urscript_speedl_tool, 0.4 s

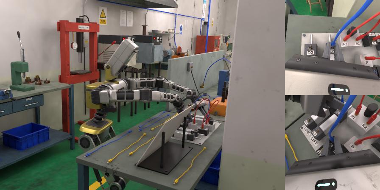R 362 594 1965, 61 71 37, 52 0 -85, 13. L 496 592 1992, 52 70 -50, -69 0 -72, 13. Base. Camera 672, 1 22 98, 100 -4 0

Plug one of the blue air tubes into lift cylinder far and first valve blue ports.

speedl(in_tool([-0.019, 0.000, 0.020, 0.00, 0.00, 0.00]), a=5) # right
rq_move(255) # right
speedl(in_tool([-0.018, 0.002, 0.020, 0.00, 0.00, 0.00]), a=5) # left
rq_move(255) # left
set_base([0.000, 0.000, 0.000])
